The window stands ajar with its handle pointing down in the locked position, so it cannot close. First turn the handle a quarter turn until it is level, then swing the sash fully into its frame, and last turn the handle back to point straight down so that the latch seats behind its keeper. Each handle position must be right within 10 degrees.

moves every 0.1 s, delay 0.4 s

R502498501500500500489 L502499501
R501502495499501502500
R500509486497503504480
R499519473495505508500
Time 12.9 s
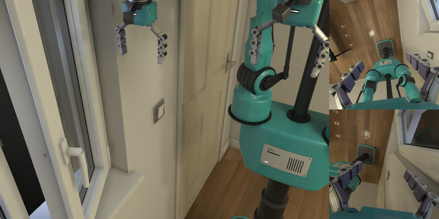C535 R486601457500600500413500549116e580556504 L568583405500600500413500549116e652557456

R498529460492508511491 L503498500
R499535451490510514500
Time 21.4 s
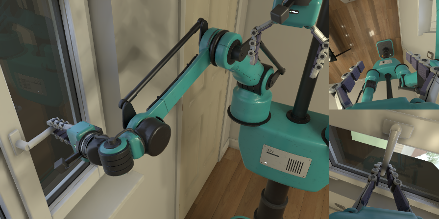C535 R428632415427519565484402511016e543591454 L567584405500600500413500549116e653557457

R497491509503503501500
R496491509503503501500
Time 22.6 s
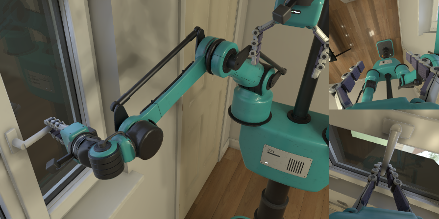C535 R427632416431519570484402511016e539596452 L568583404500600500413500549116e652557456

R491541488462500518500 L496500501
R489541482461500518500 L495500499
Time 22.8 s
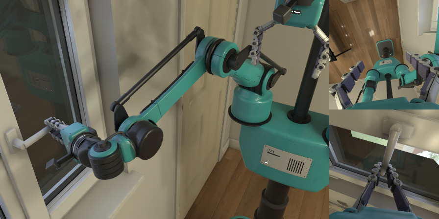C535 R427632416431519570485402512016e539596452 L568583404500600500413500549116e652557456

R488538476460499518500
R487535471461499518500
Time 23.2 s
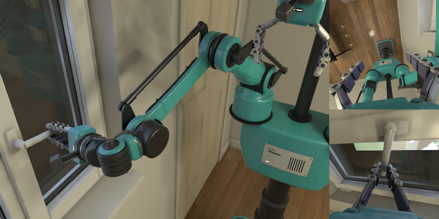C535 R426638416425522562503407537017e540594453 L569583406500600500413500549116e652557456

R486521459461497519500
R486517458463496519500
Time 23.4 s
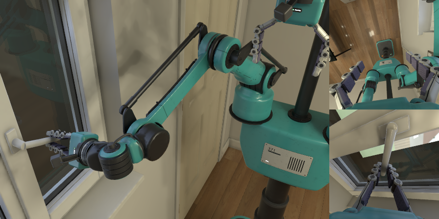C535 R425643414422526558513418555017e540595452 L569583406500600500413500549116e651557456

R487512459466496517500
R488508462471495515500
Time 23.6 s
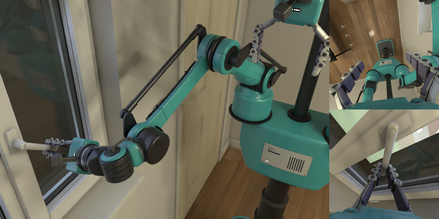C535 R423648410420529553522432570016e539597451 L568583406500600500413500549116e651558456

R491504466477495512500
R494502471483495509500
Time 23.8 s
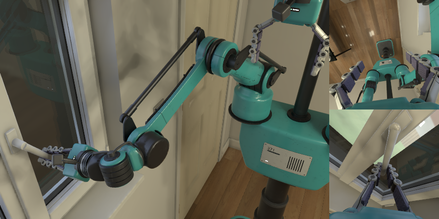C535 R421652406417529547529451582016e539598451 L568583406500600500413500549116e651558456

R496501476489496506500
R497501480492496504500
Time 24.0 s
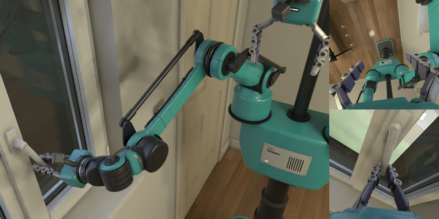C535 R419654402414529541533471590016e538600450 L568583406500600500413500549116e651558456

R498500482
hold
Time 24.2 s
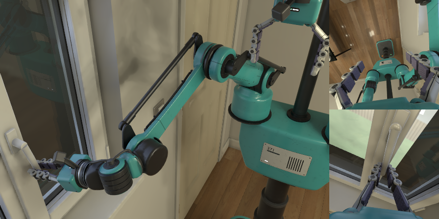C535 R417655399411527537535487593016e538601449 L568583406500600500413500549116e651558456

hold
R500500485
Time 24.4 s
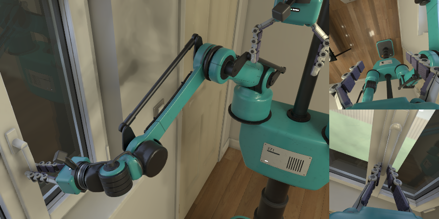C535 R416655397410526535535496594016e538602449 L568583406500600500413500549116e651558456

hold
hold
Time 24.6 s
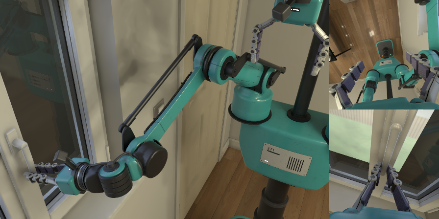C535 R416655396410526534535499594016e537602448 L568583406500600500413500549116e651557456

R500499491500496500528
R501498496
R501497500
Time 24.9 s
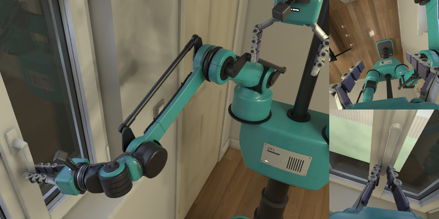C535 R416655396409526534535500594016e537602448 L568583406500600500413500549116e651558456

R504496505
R512492507
R521489505499500501500
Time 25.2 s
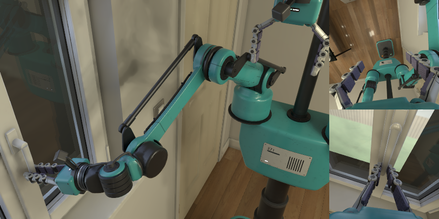C535 R416655396409526533534499594018e537602449 L568583406500600500413500549116e651558456

R534487497
R544486488
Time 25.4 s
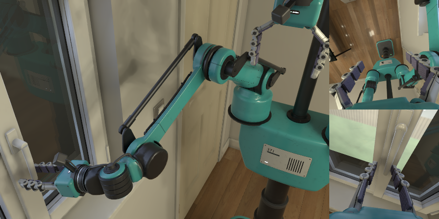C535 R415655394408526531532499595044e538601449 L567584404500600500412500548116e651557456

R550485482
R550485481 L502499496
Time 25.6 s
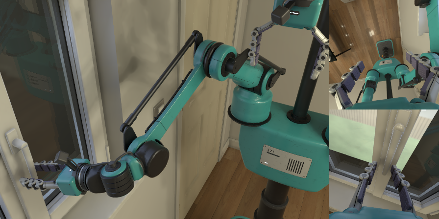C535 R417654395408526531531499595044e539598450 L567584404500600500413500549116e652557456

R543486485
R533489490
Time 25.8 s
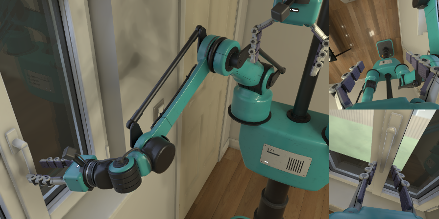C535 R420653396408526531532500595044e541596451 L568583406500600500413500549116e652557456

R521492496
hold
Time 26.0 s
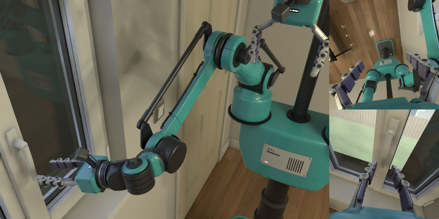C535 R428651393408526530531500595044e545593450 L568583406500600500413500549116e652557456

hold
hold
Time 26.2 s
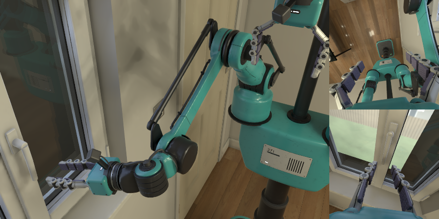C535 R437648389408525530531500595044e549590450 L568583405500600500413500549116e652557456

hold
hold
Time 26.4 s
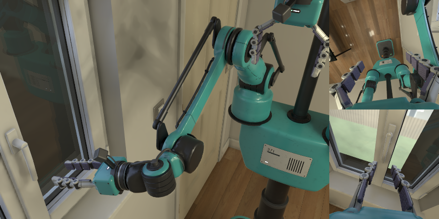C535 R440647389408525530531500595044e551589450 L568583405500600500413500549116e652557456

hold
hold
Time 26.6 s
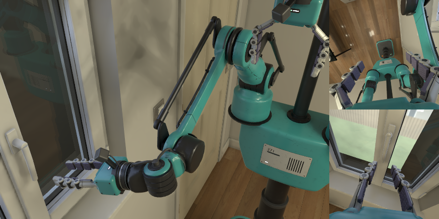C535 R441647389408525530532500595044e551588450 L568583405500600500413500549116e652557456

R503498501 L502499501
hold
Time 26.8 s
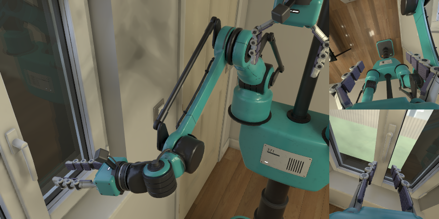C535 R440648388408526531532500595044e551589450 L568583405500600500413500549116e652557456

hold
hold
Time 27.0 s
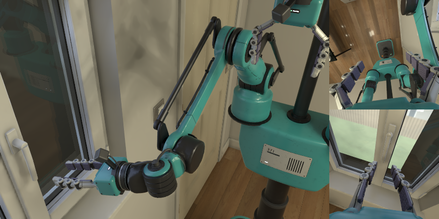C535 R440647388408525531532500595044e551588450 L568583405500600500413500549116e652557456

hold
hold
hold
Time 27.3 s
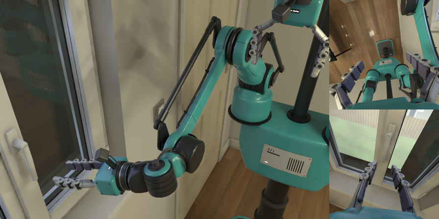C535 R441647388408525531532500595044e551588450 L568583405500600500413500549116e652557456

hold
hold
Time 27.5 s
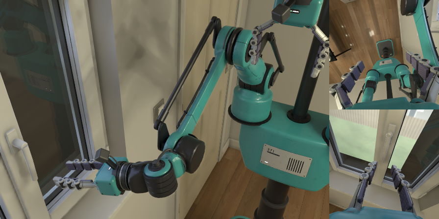C535 R441648388408525531532500595044e551588450 L568583405500600500413500549116e652557456

hold
hold
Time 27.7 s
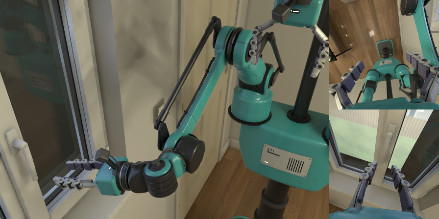C535 R441647388408525531532500595044e551588450 L568583405500600500413500549116e652557456

hold
hold
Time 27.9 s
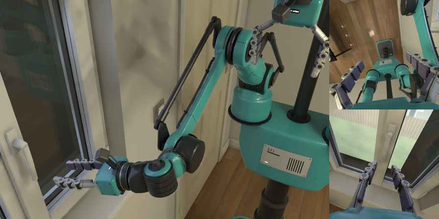C535 R441647388408525531532500595044e551588450 L568583405500600500413500549116e652557456

hold
hold
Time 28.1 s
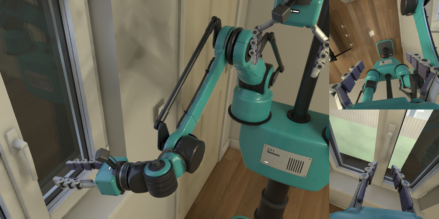C535 R441648388408525531532500595044e551588450 L568583405500600500413500549116e652557456

done
